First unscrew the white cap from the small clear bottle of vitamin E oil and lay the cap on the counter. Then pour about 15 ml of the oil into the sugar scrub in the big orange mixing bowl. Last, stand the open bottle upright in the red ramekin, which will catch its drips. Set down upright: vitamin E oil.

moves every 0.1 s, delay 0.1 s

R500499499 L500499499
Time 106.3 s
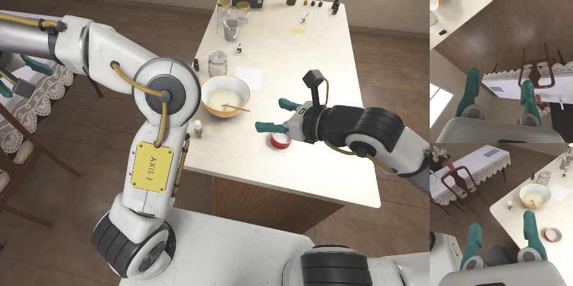C557 R530599334438550561568495573072e617603255 L403583343488590542419516443072e484558311

Re499491494
Re497477484
R499499498e494467477
Re491465476
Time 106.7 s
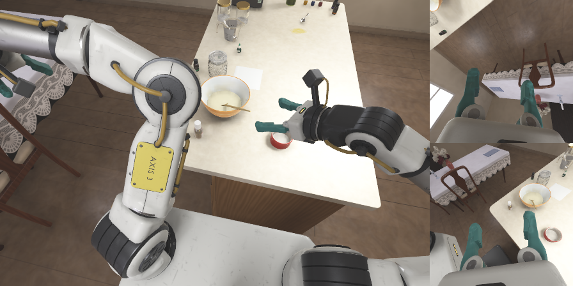C557 R530598334438550561568495573072e616595250 L403583343488590542419516443072e484558311

Re489467478 L499500498500500500474
R499503501e491476486 L502502500500502500500
R497508504501500501500e495487496 L505505502501505501500
R495514507501500502500e498494504 L510510505501509501500
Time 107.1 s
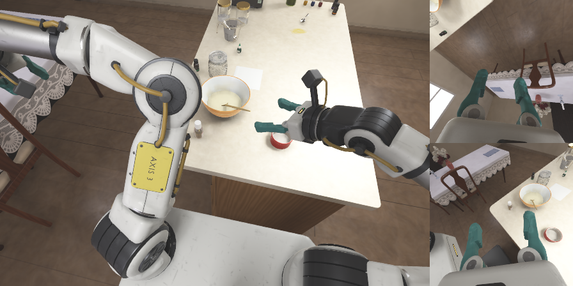C557 R530600335438550561568495573072e613585245 L404584344489590542418516446046e485558311

R494518509501500502500e498493508 L514514508501513502500
R492522510502499502500e497490510 L518518509501516502500
R490525512502499502500e495485513 L521521511501518502500
R489528513502500503500 L522523511501519502500
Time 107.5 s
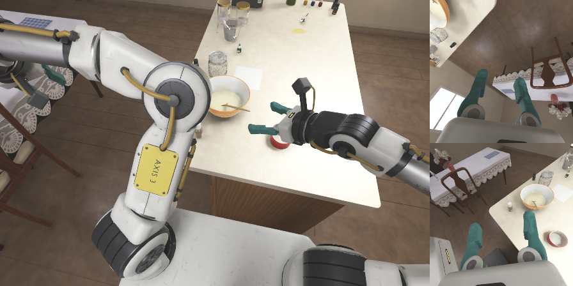C557 R526609339436546561567495574072e611581249 L410591347496589545408514464046e489559309

R488531515502500503500 L521523512501520503500
R487533516502500503500 L521522512501520503500
R486535516502500503500 L522523511501520502500
R487534516502500503500e451453542 L522523511501519502500
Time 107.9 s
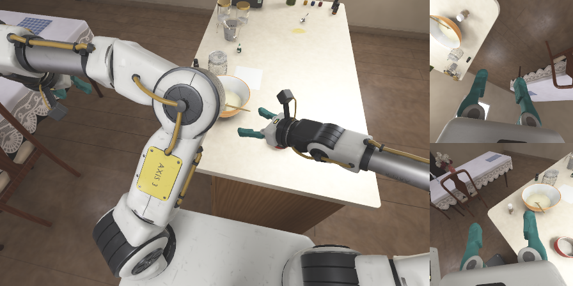C557 R521622346434542562567497574072e600565260 L419601353504589546401510490046e492559306

R488532517503500503500 L521523511501520502500
R489532518503500503500 L522522511501520502500
R490533517503500503500 L523522511501520502500
R489534516502500503500 L524522511501520503500
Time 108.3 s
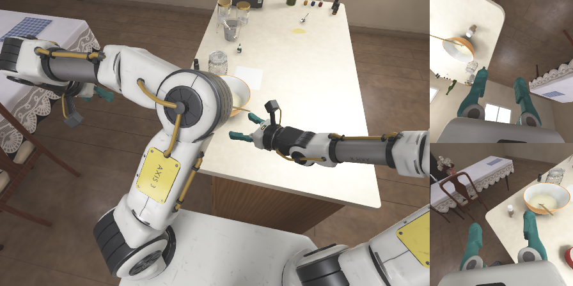C557 R517635354431536563567497574072e591562279 L428610357514588545402507517046e494559304

R488534516502500503500 L523522510501520503500
R487535516502500503500 L522522510502520502500
R487535516 L522522510502520502500
R487534516501500502500 L521522510501519503500
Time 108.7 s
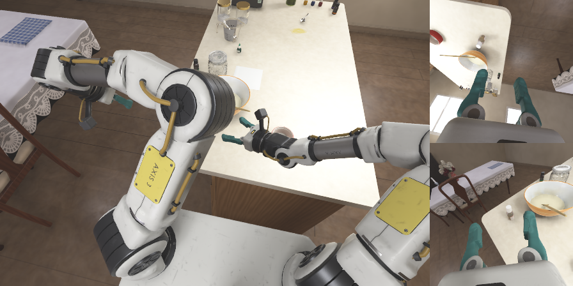C557 R512649361430531564567498574072e590575295 L437620362523588541410503544046e493558304

R487534516502500503500 L522522510501519503500
R487535516502500503500 L522523511501520503500
R486535516502500503500e494543523 L522522511501520502500
R486534516502500503500e492543520 L522522510501520502500
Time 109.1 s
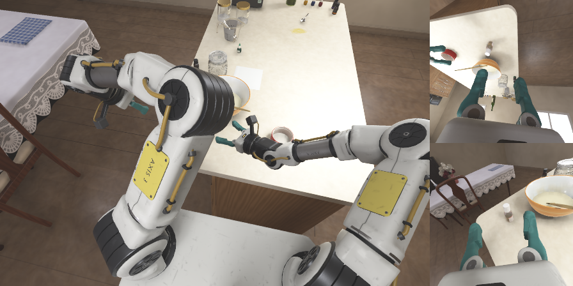C557 R507662368428526564567499575072e588591305 L446629367530589535425499567046e493560306

R486534516501500503500e490542517 L521522510502519502500
R485533516501500502500 L521522510502519503500
R483533516501500502500 L522523510502519503500
R482530516501500502500e484539510 L522523510501520503500e502507508
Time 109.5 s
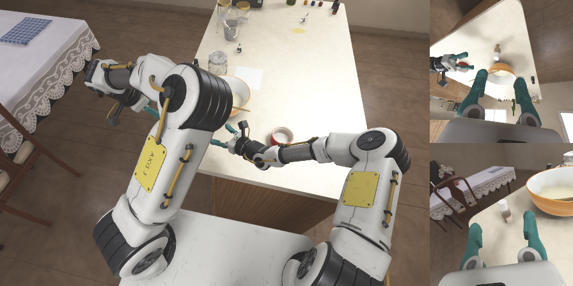C557 R501675375427522565566500575072e583606311 L455638371535589528446495584046e493563310

R483526516e484535508 L522522510501520502500e502513513
R484523514 L520520510501518502500e504515513
R485520512500500500500 L518519508501516502500e505515512
R487516509 L514515506501513502500
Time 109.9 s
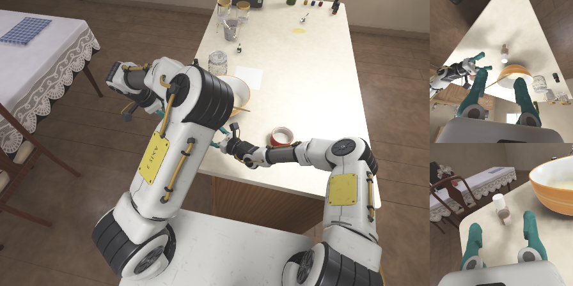C557 R495685382427521565566500575072e576618314 L463647376538590519469493595046e494568314

R489512507 L511511504501510501500
R492508504 L507505502501506500500
hold
hold
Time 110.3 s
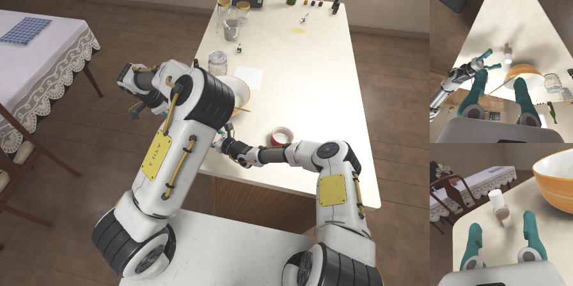C557 R492689384427521565566500575072e572622315 L466651377539591516479492597046e495570316

hold
R500499499
hold
L500499498
R500498498
hold
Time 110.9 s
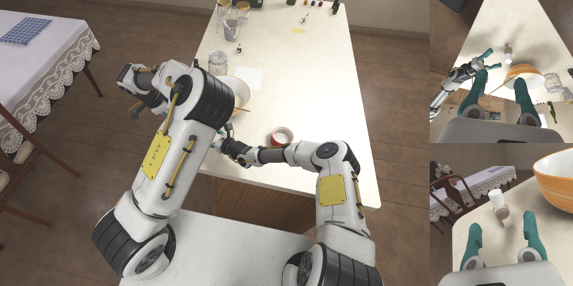C557 R492689384427521565566500575072e572622315 L466650377539590516478492597046e494570316

hold
hold
R496502502
R491505506
R485508510
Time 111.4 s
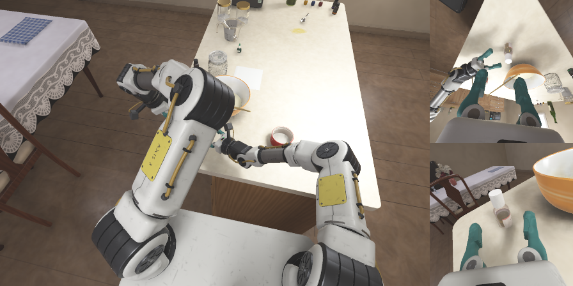C557 R491689385427521565566500575072e570623315 L466650377539591516478492597046e494570316

R482508513
R482507514501501501500
R484505514
R486503511
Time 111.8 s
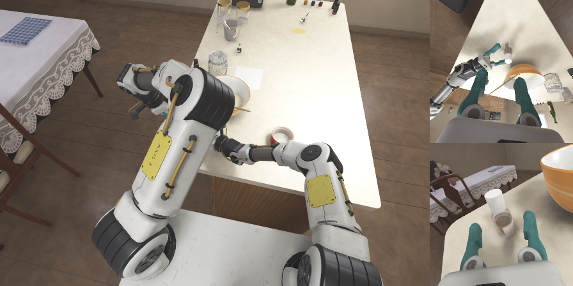C557 R484693390427520565566500575072e561628316 L466650377539591516478492597046e495570316

R489501509
R493500504
hold
hold
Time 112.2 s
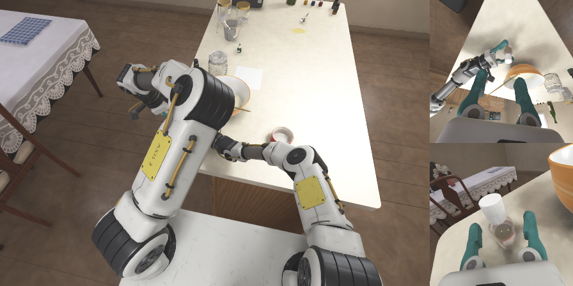C557 R480694394427520565567500575072e557630316 L466650377539590516478492597046e495570316

R501498499500500500460
R501498499500500500460 L501498499
R501499499500500500460
hold
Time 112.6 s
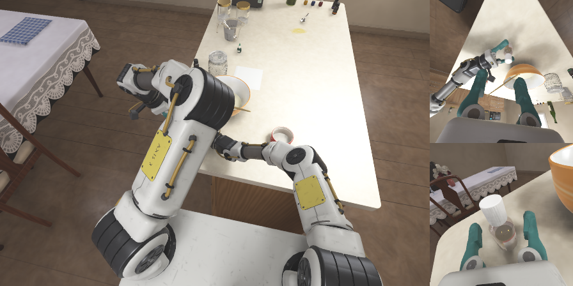C557 R480693394427520565567500575070e557630316 L466650377539590516478492597046e495570316

R500499499500500500460
R500498499500500500463
hold
hold
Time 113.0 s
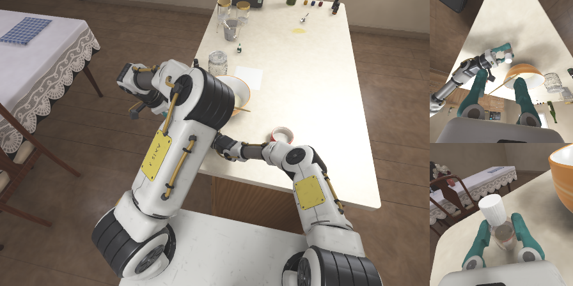C557 R480693394427520565567500575033e557630316 L466650377539590516478492597046e495570316

hold
hold
hold
R500492498 L503500501
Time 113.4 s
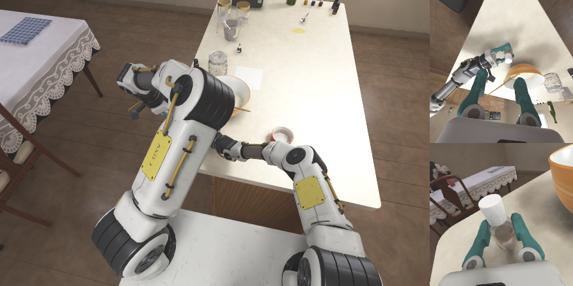C557 R480693394427520565567500574033e557630316 L466650377539590516478492597046e495570316

R500484498500500499500 L505500504
R501474499501500497500 L507501507
R501470499503500494500 L508501508
R501474499505500489500 L510501510501500501500
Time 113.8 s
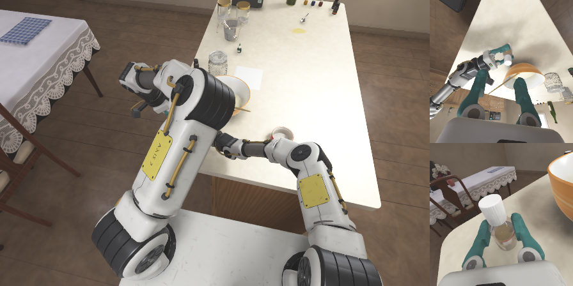C557 R481687394428522566567498574033e561623318 L468651379539591516478492597046e495571317

R501481499506499486500 L510502511
R501487499507499484500 L511504511
R501488499507500484500 L511506511
R501490499506500485500 L511508510
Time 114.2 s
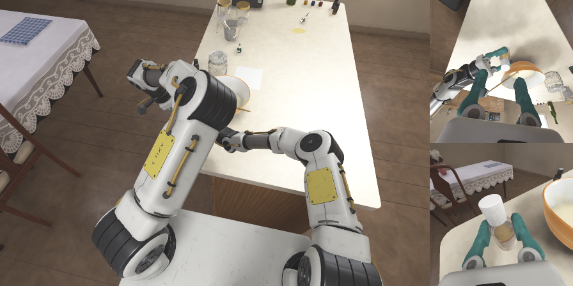C557 R481680394432529567564479574033e560612319 L472652384539591516479491597046e496574318

R502491499505500487500 L510509508
R502493499504500490500 L509509506
R501495499503500493500 L508508504
R500497499502500496500 L506508502
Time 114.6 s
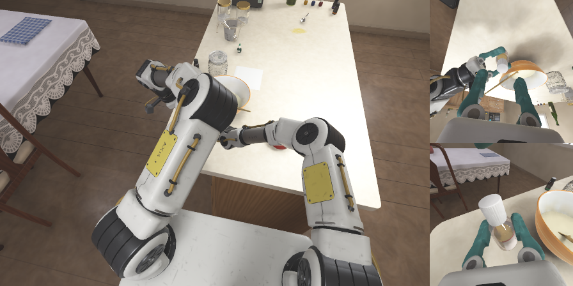C557 R482677394438536570559464572033e556604319 L476656388539591516479491597046e497577320

R500498499 L505507501
hold
L501501499
hold
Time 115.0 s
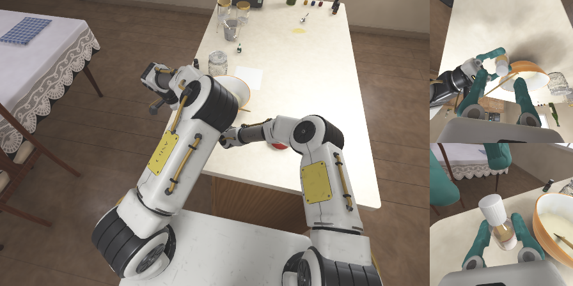C557 R482677394438536570559462571033e555603319 L477659388539591517479491597046e497578320

hold
hold
hold
hold
